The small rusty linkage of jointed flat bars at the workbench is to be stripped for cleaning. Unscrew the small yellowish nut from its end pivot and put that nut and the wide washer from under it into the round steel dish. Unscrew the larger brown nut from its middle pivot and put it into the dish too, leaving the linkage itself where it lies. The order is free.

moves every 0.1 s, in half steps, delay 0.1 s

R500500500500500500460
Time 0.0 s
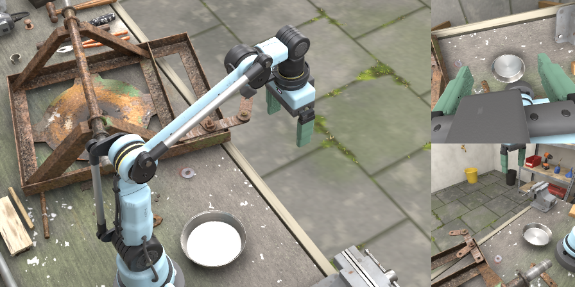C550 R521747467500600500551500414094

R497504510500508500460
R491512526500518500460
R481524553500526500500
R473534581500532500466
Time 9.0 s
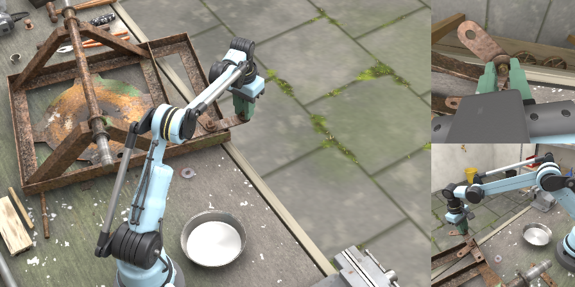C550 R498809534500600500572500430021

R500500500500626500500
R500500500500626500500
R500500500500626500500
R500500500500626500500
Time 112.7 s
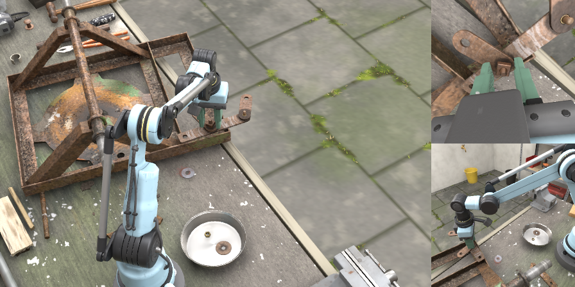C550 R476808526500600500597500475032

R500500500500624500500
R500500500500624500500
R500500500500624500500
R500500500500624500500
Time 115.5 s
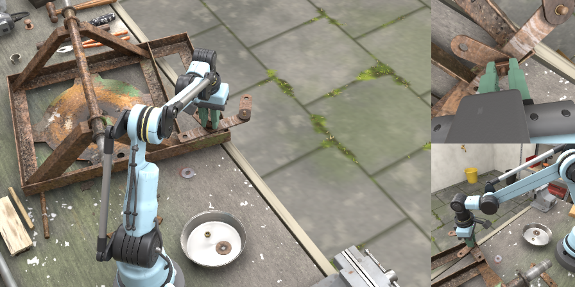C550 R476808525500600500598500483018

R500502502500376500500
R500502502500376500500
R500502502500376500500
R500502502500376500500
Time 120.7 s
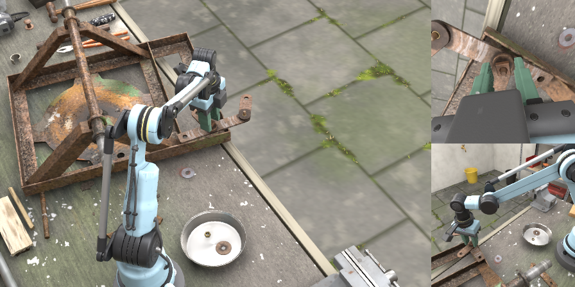C550 R476808526500600500451500413032

hold
hold
hold
R500500500500474500500
R500502500500428500500
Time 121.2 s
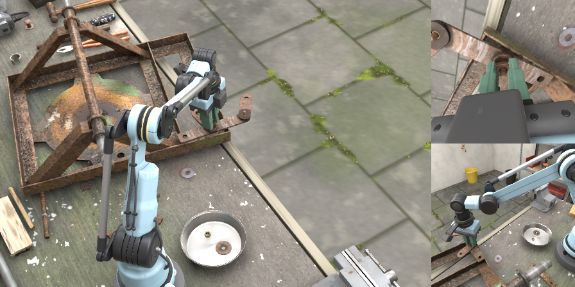C550 R476808526500600500451500413018

R500502500500392500500
R500502500500380500500
R500502500500376500500
R500502500500376500500
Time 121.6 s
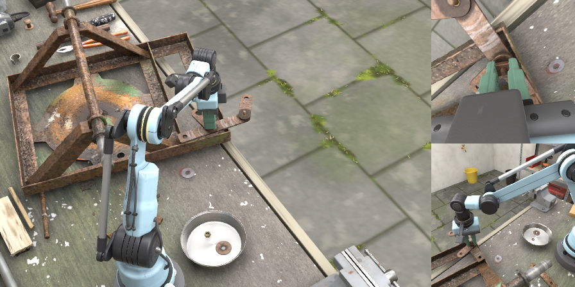C550 R476808525500600500511500401018

R500502500500378500500
R500502500500376500500
R500502502500376500500
R500502502500378500500
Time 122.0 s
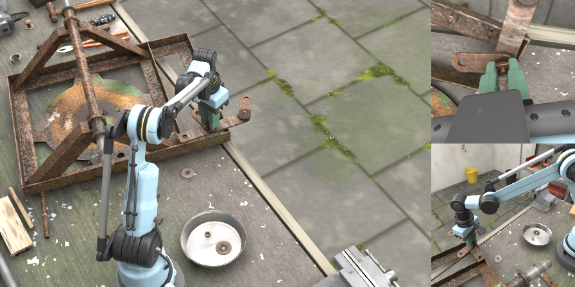C550 R476808525500600500583500444018

R500502502500378500500
R500502502500376500500
R500502502500376500500
R500502502500376500500
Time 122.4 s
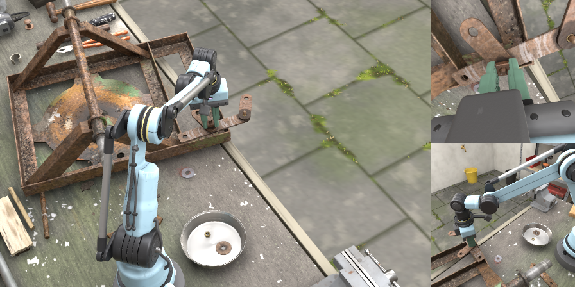C550 R476808525500600499597500525018

R500502502502376500500
R500502502502376500500
R498502502500378500500
R498502500500376500500
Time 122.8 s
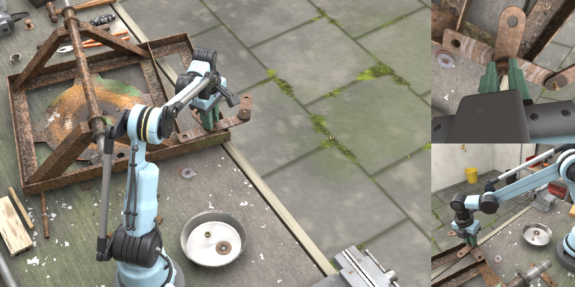C550 R476808525500600500545500589018

R498502500500376500500
R498502500500376500500
R498502500500376500500
R498502500500376502500
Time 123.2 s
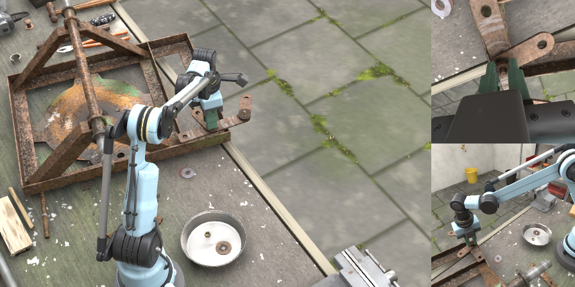C550 R476808526500600500461500592018

R498502500500402502500
R498502500500448500500
hold
hold
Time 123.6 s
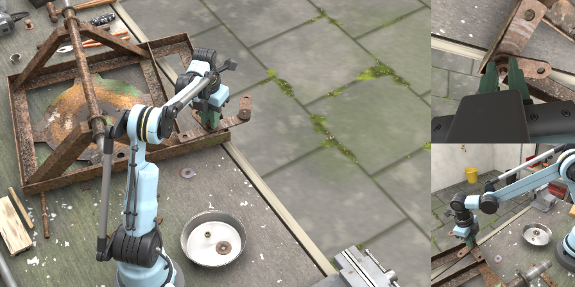C550 R476808526500600500413500550018

hold
R500502500500500502514
hold
hold
hold
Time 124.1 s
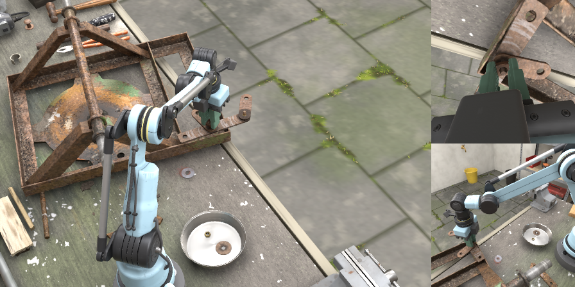C550 R476808526500600500413500549018

hold
hold
R500500500500526500500
R500500500500572500500
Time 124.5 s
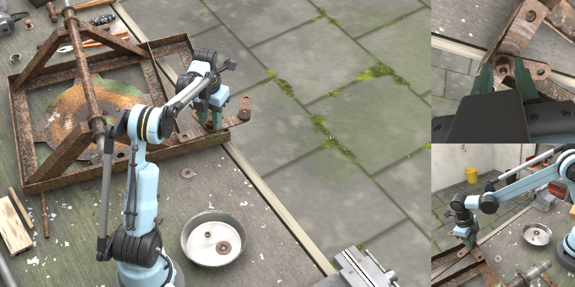C550 R476808526500600500413500549032

R500500500500608500500
R500500500500620500500
R500500500500622500500
R498500500500622500500
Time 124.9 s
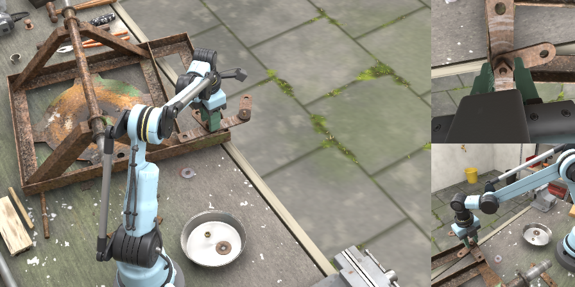C550 R476808526500600500459500591032

R498500500498622500500
R500500500498624500500
R500500500500624500500
R500498500500622500500
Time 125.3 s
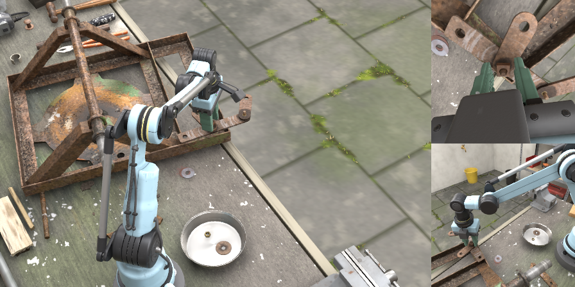C550 R476808526500600500542500591032

R500498500500622500500
R500500500500624500500
R500500500500624500500
R500500500500624500500
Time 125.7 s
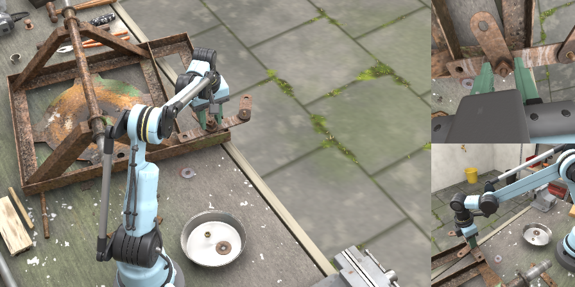C550 R476808526500600500596500529032

R500500500500622500500
R500500500500622500500
R500500500500622500500
R500500500500622500500
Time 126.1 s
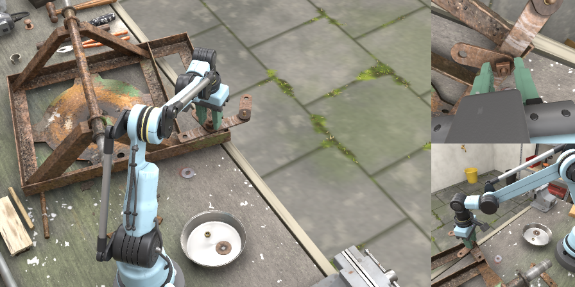C550 R476808526500600500584500446032

R500500500500624500500
R500500500500624500500
R500500500500624500500
R500500500500622500500
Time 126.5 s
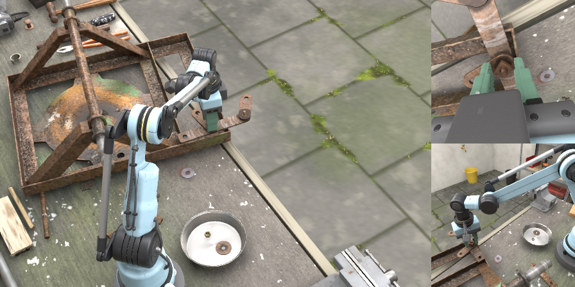C550 R476808526500600500514500401032

R500500500500598500500
R500500500500552500500
R500500500500516500500
hold
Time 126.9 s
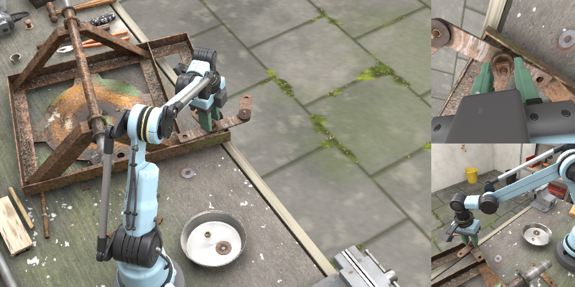C550 R476808526500600500451500413032

hold
R500500500500500500468
hold
hold
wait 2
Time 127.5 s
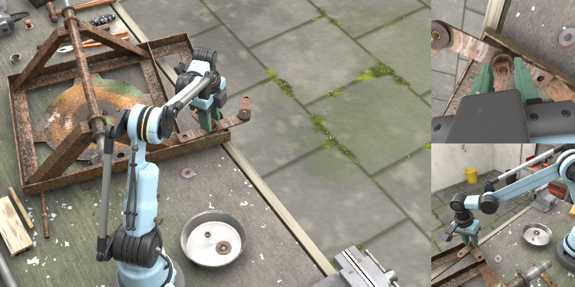C550 R476808526500600500450500413028

hold
R500500500500492500500
R500500500500452500500
R500500500500408500500
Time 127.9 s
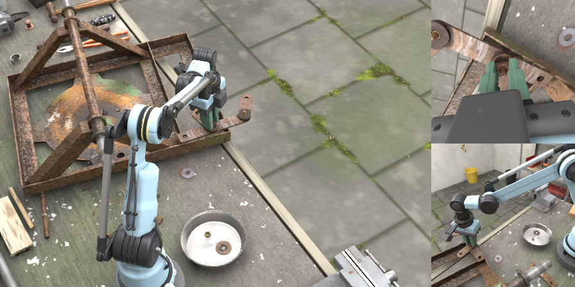C550 R476808526500600500452500412018

R500500500500384500500
R500500500500378500500
R500500500500376500500
R500500500500376500500
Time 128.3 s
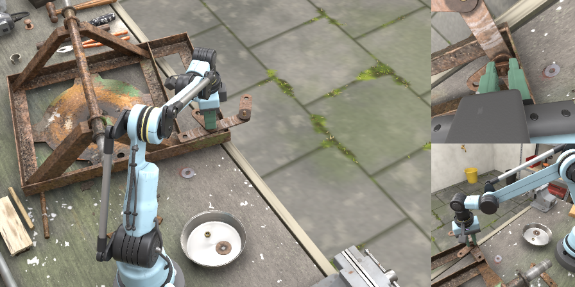C550 R476808526500600500522500402018

R500502500500378500500
R500502500500376500500
R500502500500376500500
R500502500500378500500
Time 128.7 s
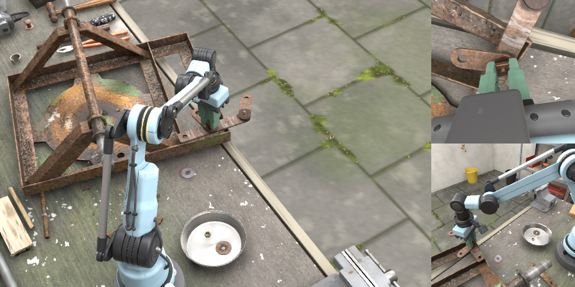C550 R476808525500600500588500453018

R500500502500378500500
R500500502500376500500
R500500500500376500500
R500500500500376500500
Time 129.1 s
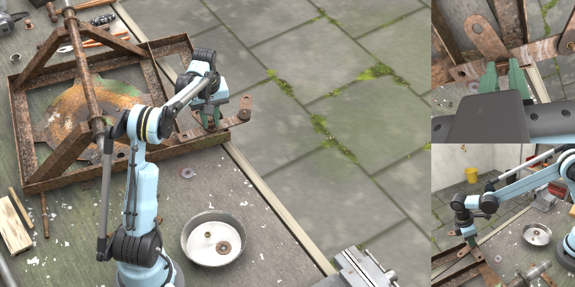C550 R476808526500600500594500535018

R500500500500376500500
R500500500498378500500
R500500500500378500500
R500500500500376500500
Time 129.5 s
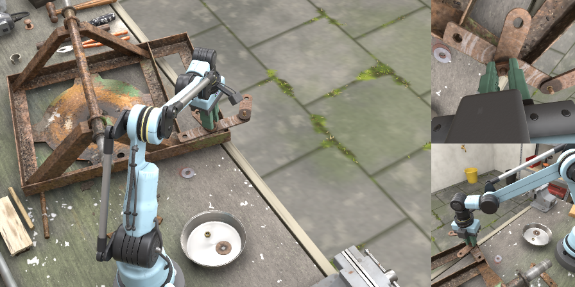C550 R476808526500600500535500594018

R500500500500376500500
R500500500500376500500
R500500500500376500500
R500500500500384500500
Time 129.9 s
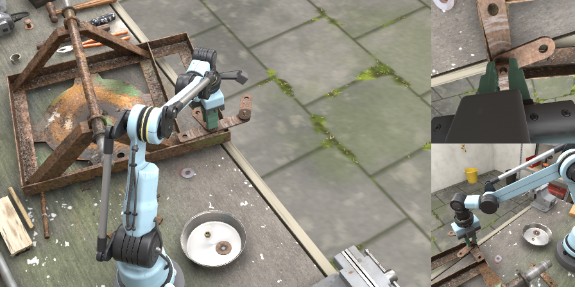C550 R476808526500600500452500588018

R500502498500424500500
hold
hold
hold
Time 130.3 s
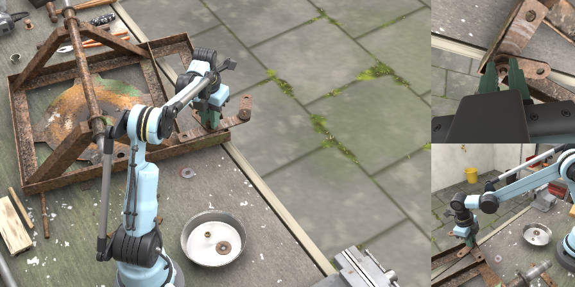C550 R476808526500600500413500549018

R500502500500500500514
hold
hold
hold
hold
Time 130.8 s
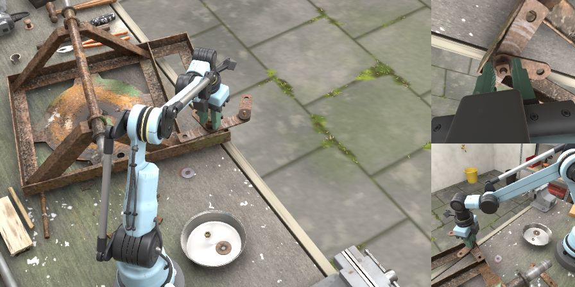C550 R476808526500600500413500549032

hold
R500500500500526500500
R500498500500572500500
R500498500500608500500
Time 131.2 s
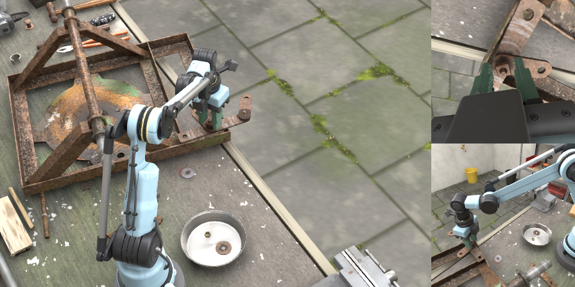C550 R476808526500600500419500559032

R500500500500620500500
R500500500500622500500
R500500500500624500500
R500500500500624500500
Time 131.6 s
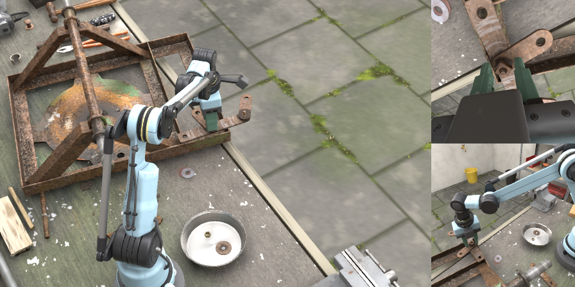C550 R476808526500600500489500599032

R500500500500622500500
R500500500500622500500
R500500500500622500500
R500500500500624500500
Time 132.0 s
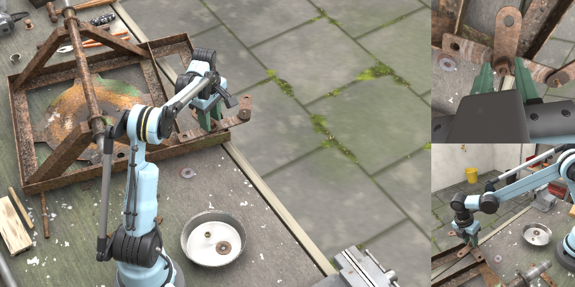C550 R476808526500600500568500573032

R500500500500624500500
R500500500500622502500
R500500500500622502500
R500500500500622500500
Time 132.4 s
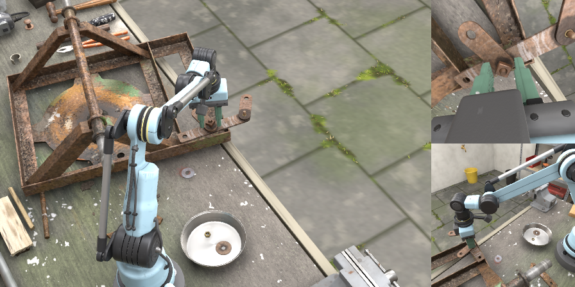C550 R476808526500600500600500497032

R500498500500624500500
R500498500500624500500
R500500500500622500500
R500500500500622500500
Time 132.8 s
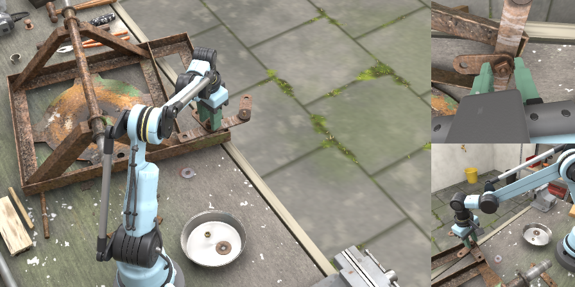C550 R476807526500600500563500422032

R500500500500624500500
R500500500500624500500
R500500500500624500500
R500500500500598500500
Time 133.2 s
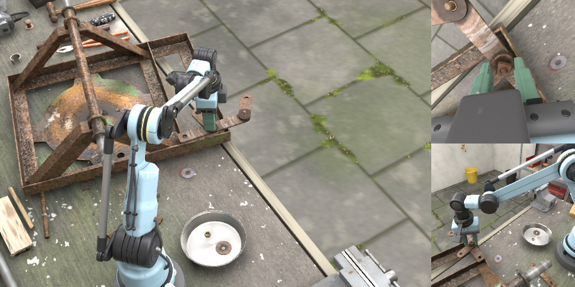C550 R476808526500600500482500402032

R500500500500552500500
hold
hold
hold
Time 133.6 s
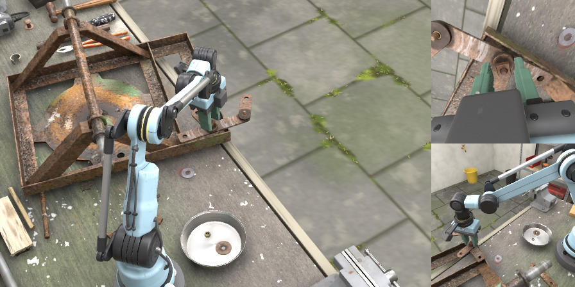C550 R476808526500600500451500413032

R500500500500500500468
hold
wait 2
R500500500
hold
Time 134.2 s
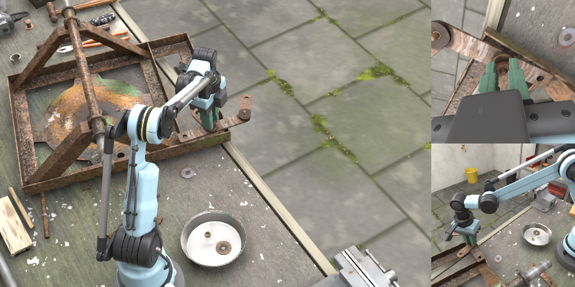C550 R476808526500600500450500413018

R500500500500474500500
R500502500500428500500
R500502500500392500500
R500502500500380500500
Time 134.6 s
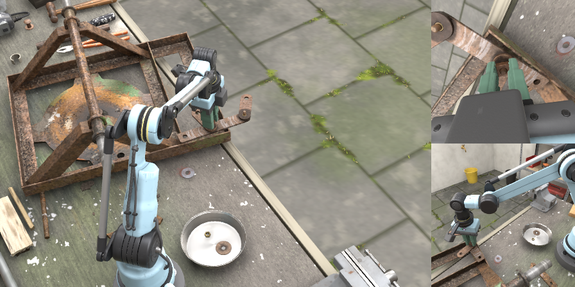C550 R476808526500600500470500405018

R500502500500378500500
R500502500500376500500
R500502500500376500500
R500502500500376500500
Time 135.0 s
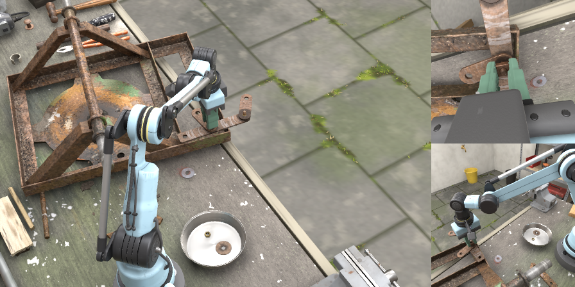C550 R476807526500600500551500414018

R500502500500376500500
R500502500500376500500
R500502500500378500500
R500502500500376500500
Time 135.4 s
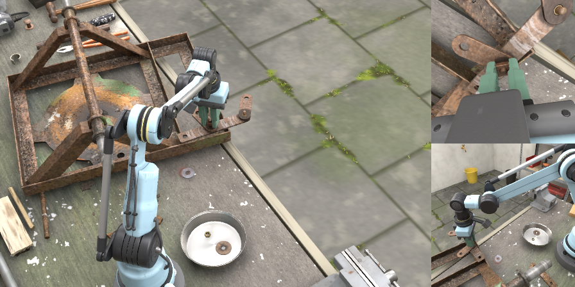C550 R476807526500600500598500482018

R500502500500376500500
R500502500500376500500
R500502500500376500500
R500502500500378500500
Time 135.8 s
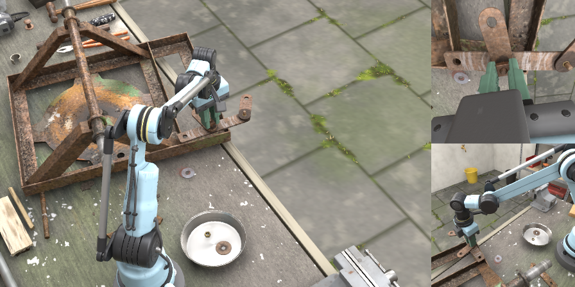C550 R476807526500600500577500563018

R500502500500376500500
R500502500500376500500
R500502500500376500500
R500502500500378500500
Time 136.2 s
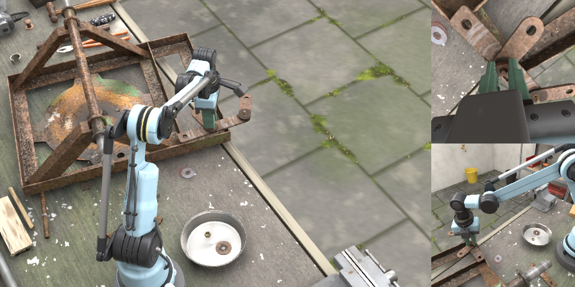C550 R476807526500600500503500600018

R500502500500378500500
R500502500500376500500
R500502500500402500500
R500502500500446500500
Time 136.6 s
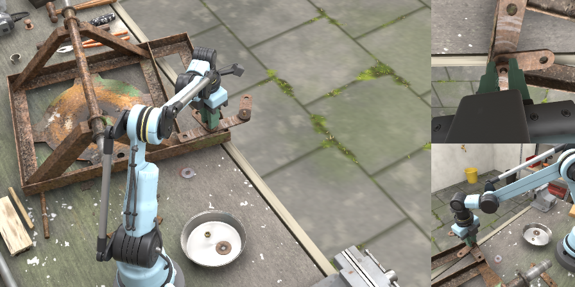C550 R476807526500600500427500568018

hold
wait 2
R500502500500500500514
hold
hold
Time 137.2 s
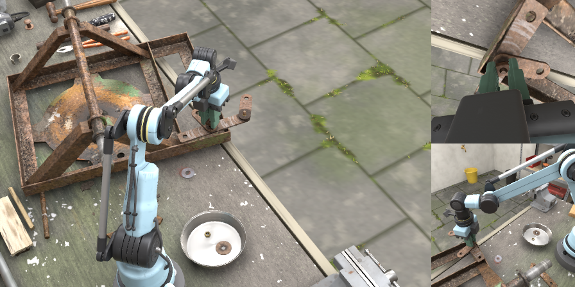C550 R476807526500600500413500549018

hold
hold
hold
R500500500500528500500
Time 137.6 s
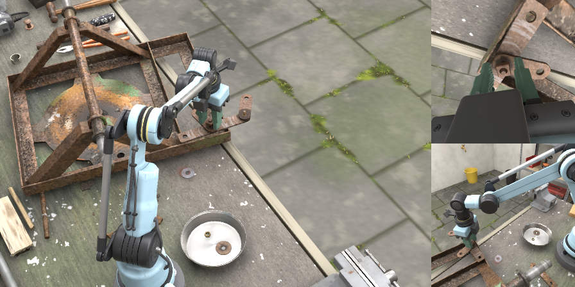C550 R476808526500600500413500549032

R500500500500572500500
R500500500500606500500
R500500500500620500500
R500500500500624500500
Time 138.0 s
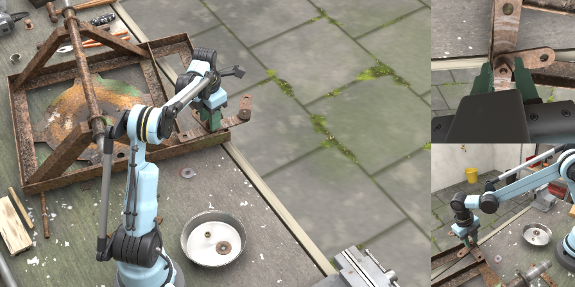C550 R476808526500600500448500586032

R500498500500624500500
R500498500500624500500
R500500500500624500500
R500500500500624500500
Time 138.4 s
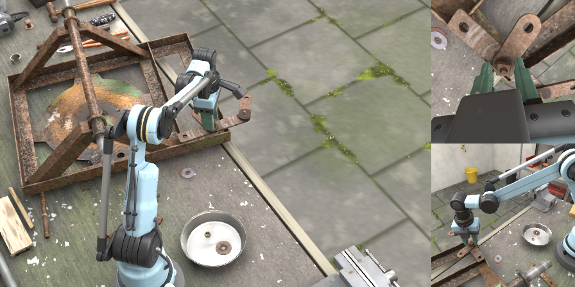C550 R476807526500600500531500595032

R500500500500624500500
R500500500500622500500
R500500500500622500500
R500500500500622500500
